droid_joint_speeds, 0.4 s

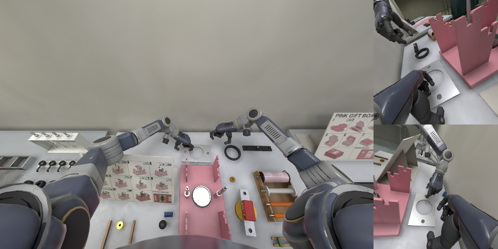R joints 55 56 -85 72 96 -72 -53, 469 -184 896, -25 12 -96, 39 92 2, 37, tips 16 11 114, 15 83 115, 6 43 74, -10 40 66, -22 39 59. L joints 14 54 -87 41 106 -63 -77, 468 17 782, -23 1 -97, 6 100 0, 38, tips 15 -11 114, 15 -83 115, 6 -44 74, -10 -40 66, -21 -39 60. Torso joints 659. Base. Head 0 52. Camera 109 -1 1513, 61 0 -79, 0 -100 0

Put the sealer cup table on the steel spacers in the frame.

[-0.83, -0.13, 0.06, -1.17, 0.24, -0.24, -0.91, 0.60, 0.000, 0.000, 0.000, 0.000, 0.000, 0.000, 0.000, 0.000, 0.000, 0.000, 0.000, 0.000, 0.000, 0.000, 0.003, 0.00, 0.00, 0.00, 0.01, 0.00, 0.00, 0.01, 0.60, 0.000, 0.000, 0.000, 0.000, 0.000, 0.000, 0.000, 0.000, 0.000, 0.000, 0.000, 0.000, 0.000, 0.000, 0.000, 0.000, 0.000, 0.000, 0.000, 0.00, 0.00]
